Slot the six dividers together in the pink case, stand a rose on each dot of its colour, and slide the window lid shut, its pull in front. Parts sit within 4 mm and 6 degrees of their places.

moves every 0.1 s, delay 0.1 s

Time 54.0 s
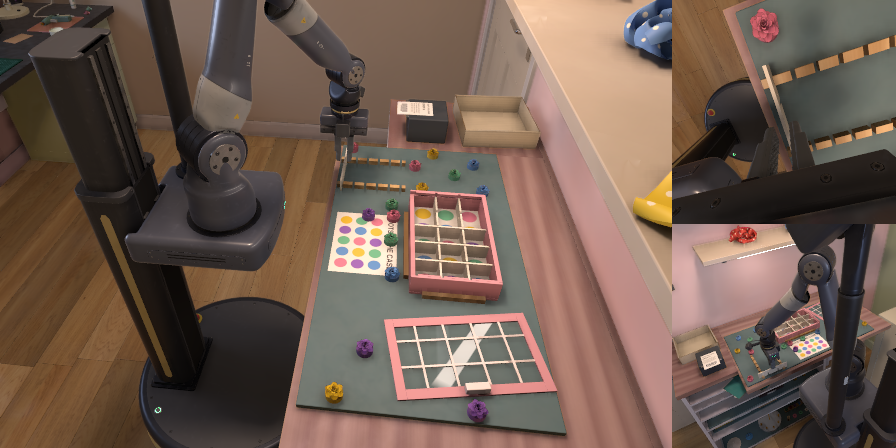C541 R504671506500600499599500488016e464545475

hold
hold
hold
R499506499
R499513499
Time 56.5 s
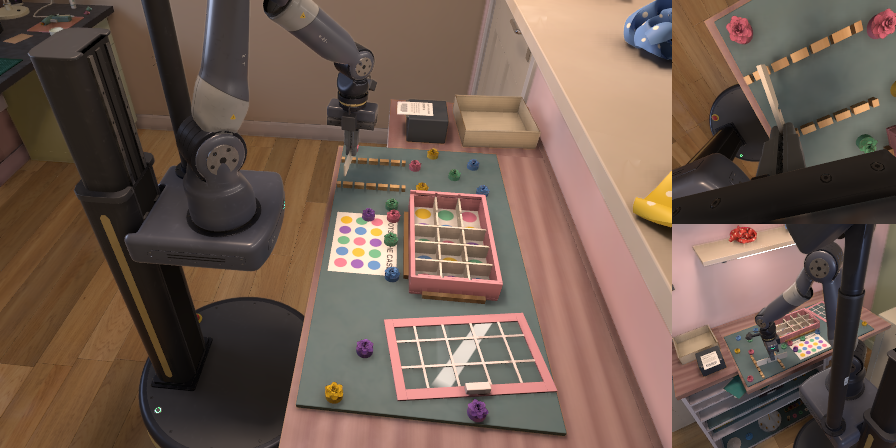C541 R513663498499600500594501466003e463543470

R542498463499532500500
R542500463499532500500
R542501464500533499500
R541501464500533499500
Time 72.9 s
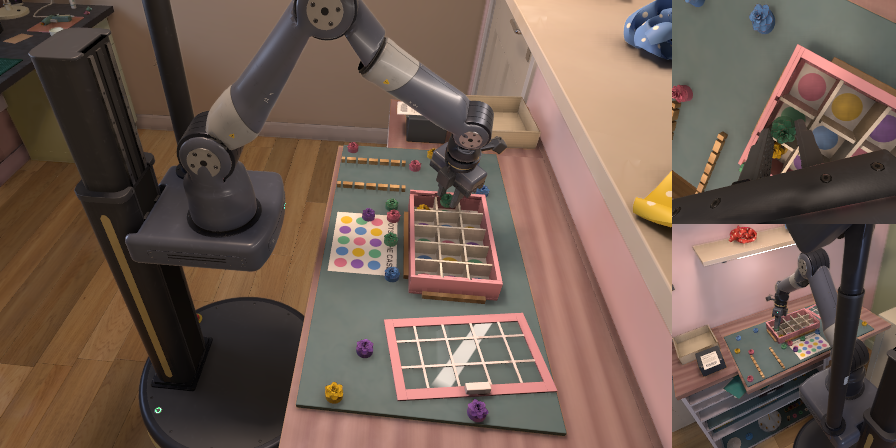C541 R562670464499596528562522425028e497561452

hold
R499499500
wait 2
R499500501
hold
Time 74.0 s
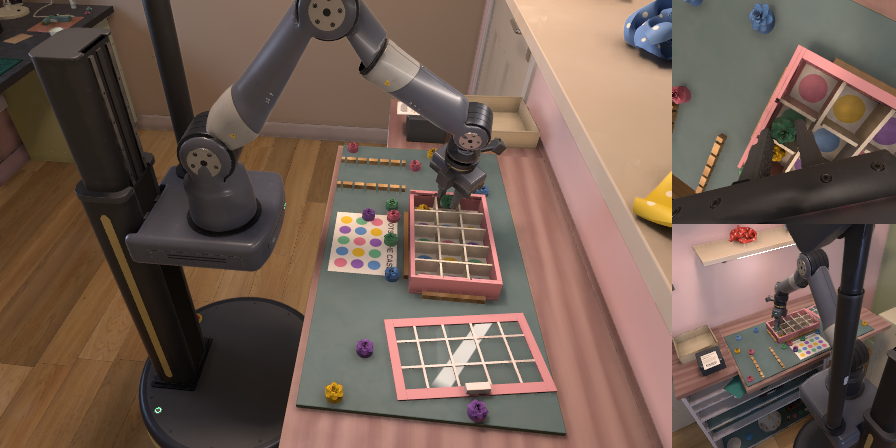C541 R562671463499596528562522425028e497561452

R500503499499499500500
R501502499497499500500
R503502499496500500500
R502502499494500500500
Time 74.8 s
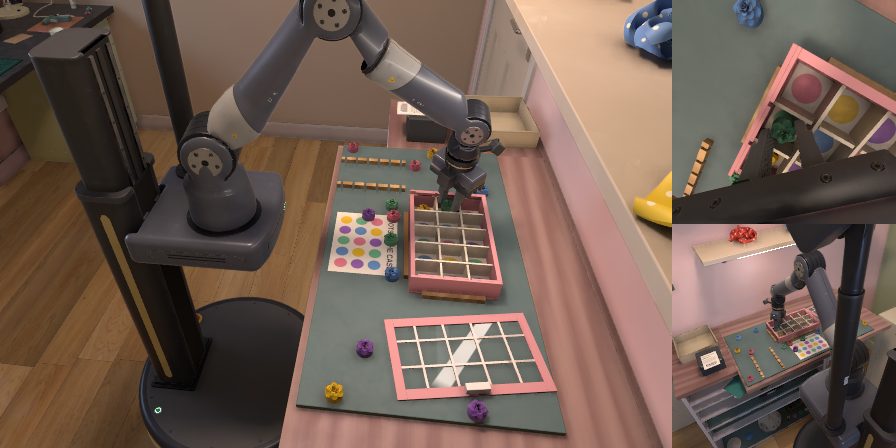C541 R563674463499599511563509423028e498562457

R498505500491500500500
R499503500495500500500
hold
hold
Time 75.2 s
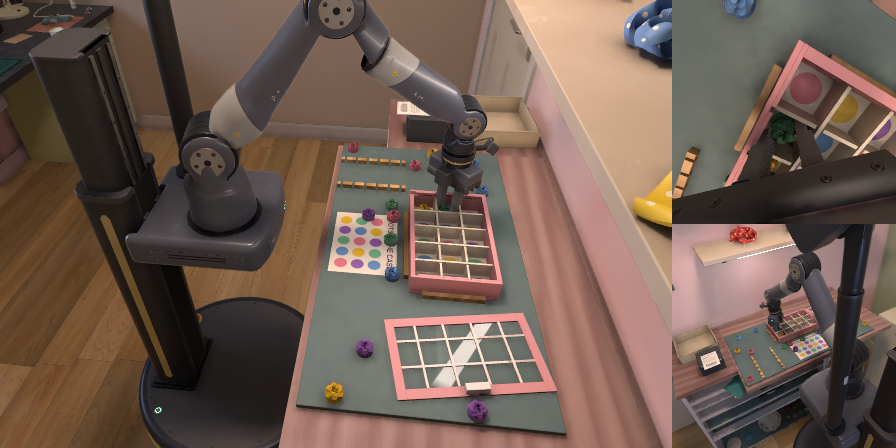C541 R563676463499600500563501422028e499563459

R499500500500500499503
hold
R499499500500500500500
hold
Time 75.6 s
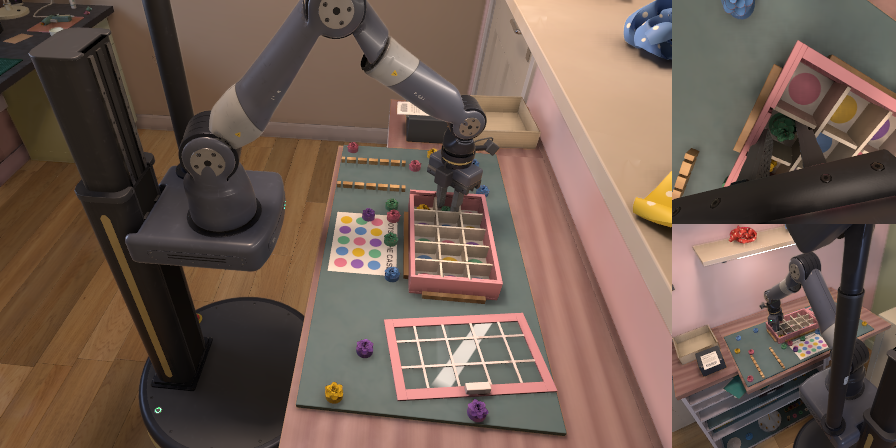C541 R563676463499600500563500422030e499562460

hold
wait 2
R499499500500500500497
hold
R499496500
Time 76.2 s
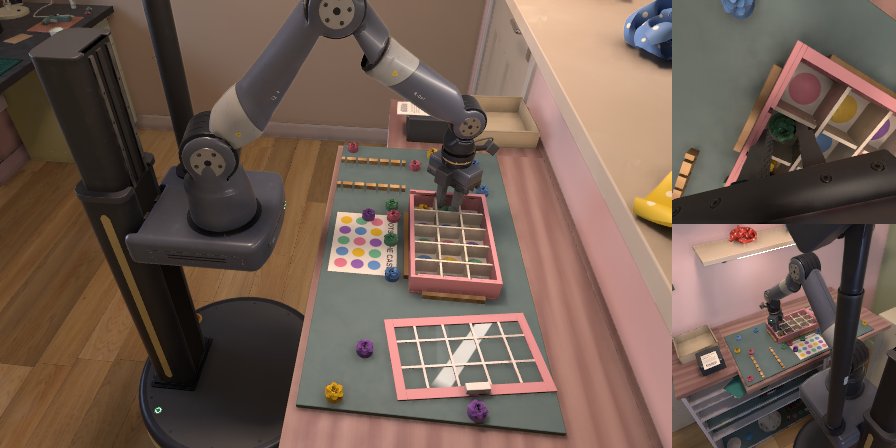C541 R563676463499600500563500422027e499562460

R499491499
R499484499
R499479499
R498477505500505500500
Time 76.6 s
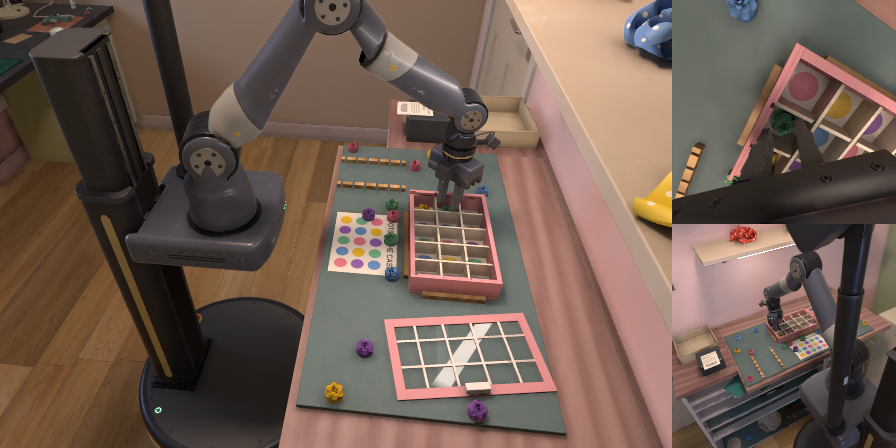C541 R563670463499600500563500422027e496560459

R496481514500514500500
R493487525500523500500
R490493534500532500500
R489498539500536500500
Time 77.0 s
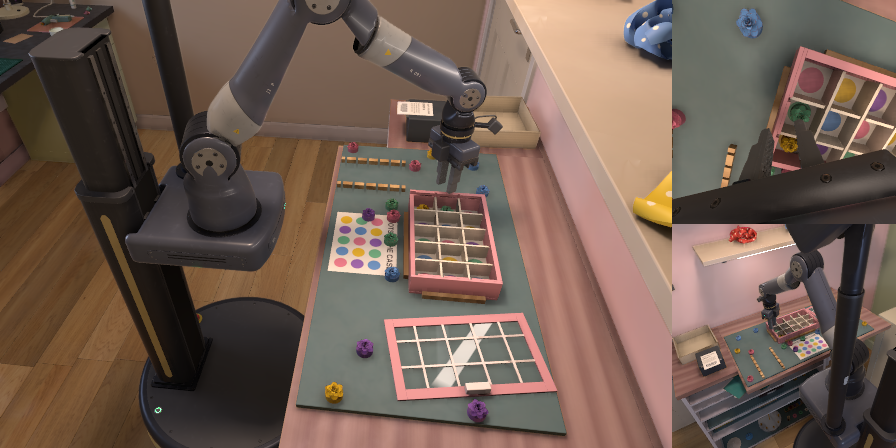C541 R560664473499600499534500406027e492557464

R489499540500537500500
R489499541501538500500
R489499540501538500500
R489499540500539500500
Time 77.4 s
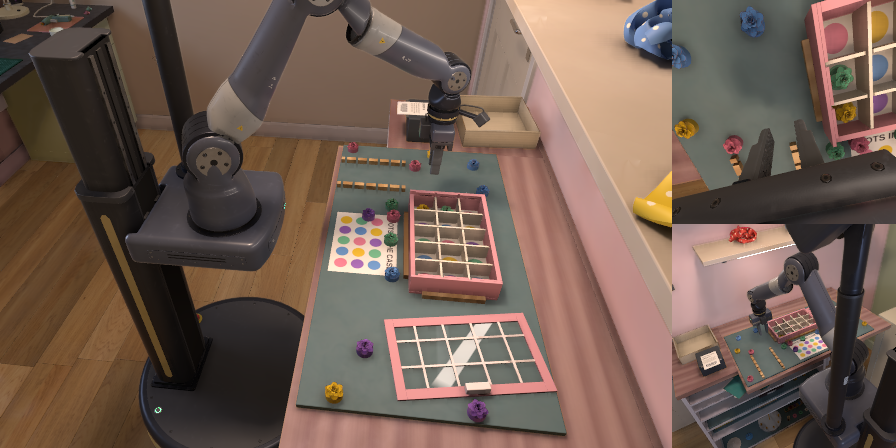C541 R556664491499600499480499402027e490557471

R489500541500539500500
R489504538501536500500
R490509536501534500500
R492513527500526500500
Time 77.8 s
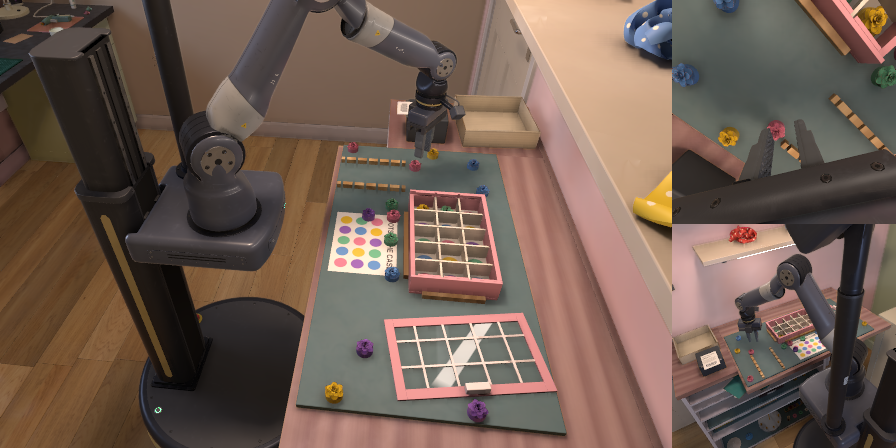C541 R552666508499600499431499427027e490559480

R496515514500514500500
R498512505501506500500
R499506500
hold
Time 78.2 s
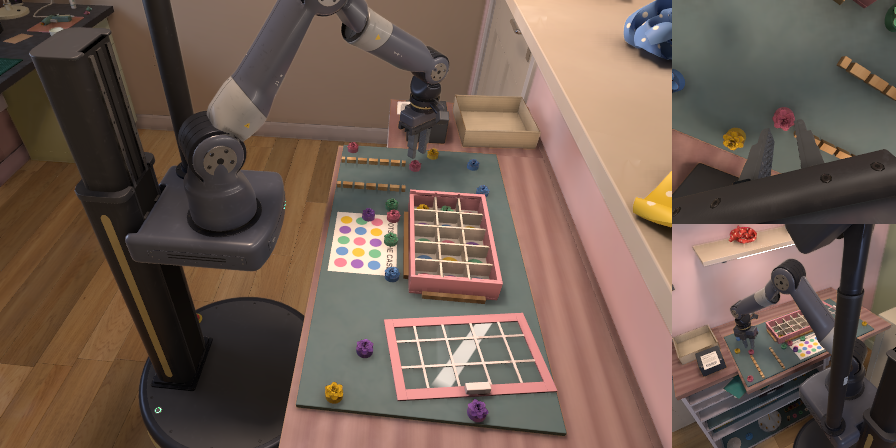C541 R551671512498600500422499437027e491561482

R499499499500500499500
hold
hold
R500507499500500500510
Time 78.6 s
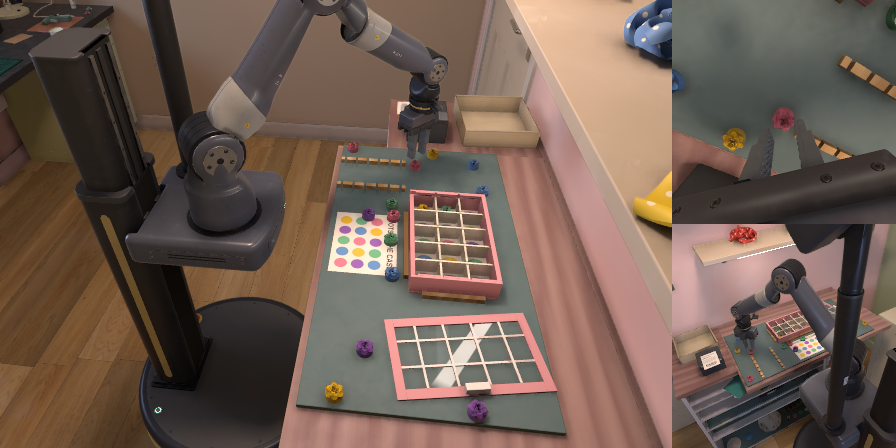C541 R551671512499600500422499437027e491561482

R500514499
R499517499
R499514499
R499509499
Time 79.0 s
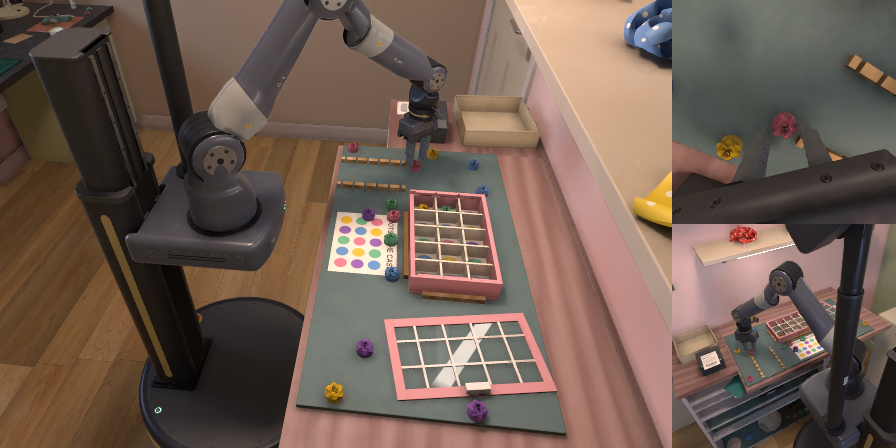C541 R551678512499600499422499437037e494564484

hold
hold
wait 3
R499499498
hold
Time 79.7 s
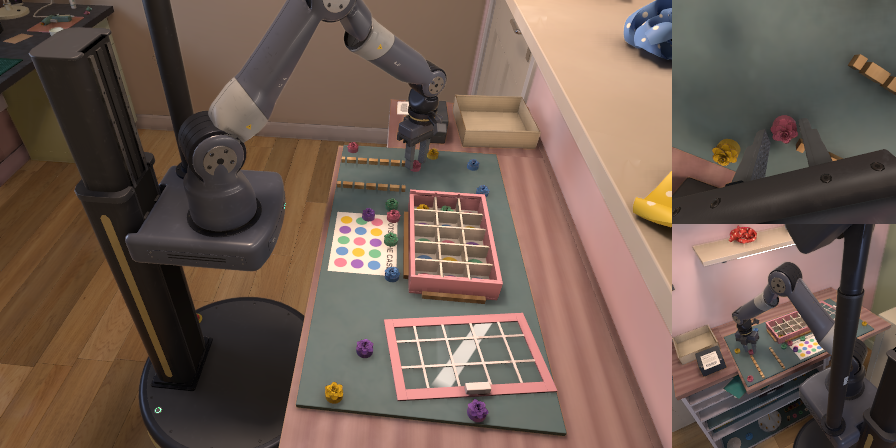C541 R551679512499600499422499437037e494564484

hold
hold
R499499499500500500489
hold
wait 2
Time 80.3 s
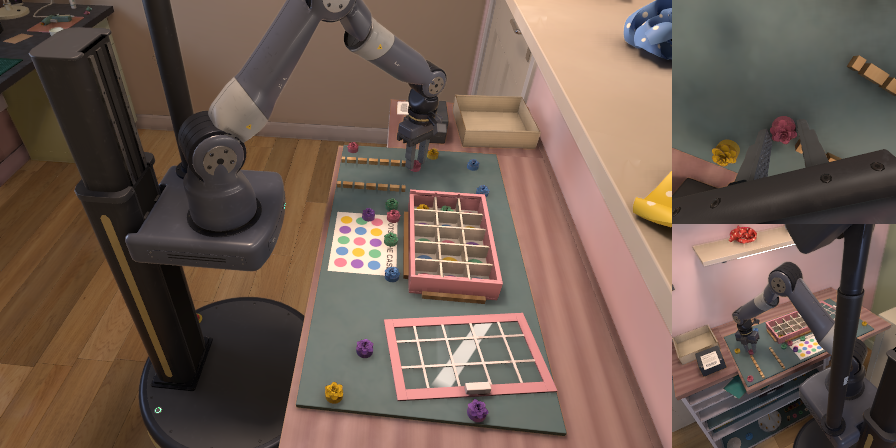C541 R551679512499600499422499437028e494564484

R500494499
R500485499
R501474496
R502466491501500499500
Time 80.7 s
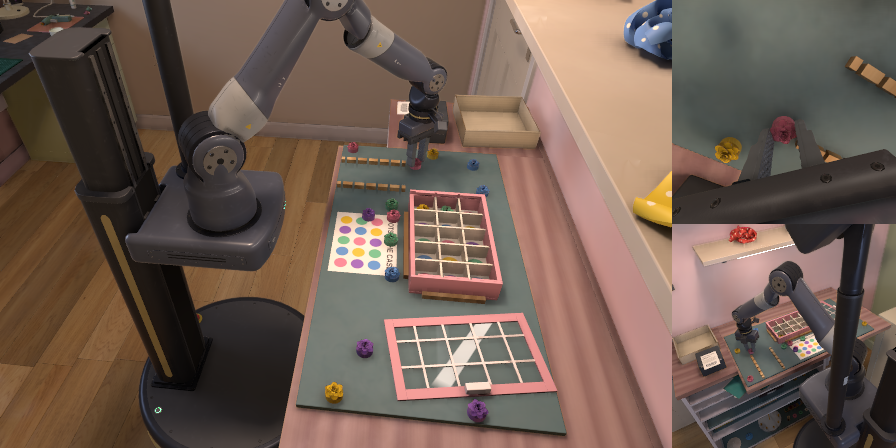C541 R551675512499600499422499437028e492562482

R508467480503500497500
R515479465504500496500
R520490454505500495500
R521496451505500494500
